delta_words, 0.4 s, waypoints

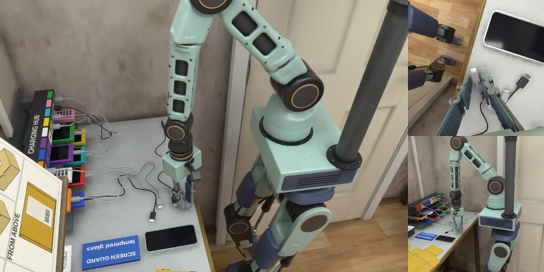R -27 899 711, 5 100 -4, -71 1 -70, 22. Base. Camera 929, 2 67 74, 100 -3 0

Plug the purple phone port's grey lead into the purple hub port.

R left 1 down 7 away 1 tipleft 1 close 22
